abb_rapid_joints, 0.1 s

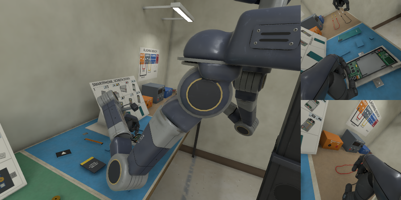R joints 86 34 -82 120 4 -74 41, 482 -359 120, 32 -12 -94, 82 -46 33, 22, tips 17 21 106, 17 72 108, 6 44 75, -10 40 66, -21 39 60. L joints 27 35 -43 86 61 -94 -39, 447 63 40, -23 -8 -97, -31 95 0, 8, tips 18 -31 107, 18 -64 108, 7 -43 74, -10 -40 66, -22 -38 59. Torso joints 567. Base. Camera -62 542 434, 64 -72 -28, -73 -68 8
T_ROB_R: MoveAbsJ [86.0,34.5,-81.7,120.1,4.1,-74.0,41.0], vmax, fine, tool0;
T_ROB_R: g_MoveTo 21.7;
T_ROB_R: Set_thumb [16.6,21.3,106.2];
T_ROB_R: Set_index [17.0,72.1,107.7];
T_ROB_R: Set_middle [6.0,43.8,74.5];
T_ROB_R: Set_ring [-10.1,40.0,66.4];
T_ROB_R: Set_little [-21.0,38.9,59.9];
T_ROB_L: MoveAbsJ [26.8,35.1,-43.2,85.7,61.5,-94.0,-38.7], vmax, fine, tool0;
T_ROB_L: g_MoveTo 7.8;
T_ROB_L: Set_thumb [17.5,-30.6,106.6];
T_ROB_L: Set_index [17.6,-63.5,107.8];
T_ROB_L: Set_middle [6.6,-43.3,73.9];
T_ROB_L: Set_ring [-10.1,-40.3,66.1];
T_ROB_L: Set_little [-21.6,-38.5,59.2];
Set_torso [566.9];
Set_base [0.0,0.0,0.0];

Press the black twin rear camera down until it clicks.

T_ROB_R: Set_thumb [16.7,21.0,106.2];
T_ROB_R: Set_index [17.0,72.3,107.8];
T_ROB_R: Set_middle [6.0,43.8,74.6];
T_ROB_R: Set_ring [-10.2,40.2,66.2];
T_ROB_R: Set_little [-21.4,38.9,60.3];
T_ROB_L: MoveAbsJ [26.1,35.4,-43.5,84.6,61.0,-93.6,-38.6], vmax, fine, tool0;
T_ROB_L: g_MoveTo 0.5;
T_ROB_L: Set_thumb [17.5,-35.6,106.6];
T_ROB_L: Set_index [18.7,-58.5,107.7];
T_ROB_L: Set_middle [6.5,-43.6,73.3];
T_ROB_L: Set_ring [-10.4,-40.4,65.8];
T_ROB_L: Set_little [-21.3,-38.5,59.2];
Set_base [-0.1,0.0,0.0];
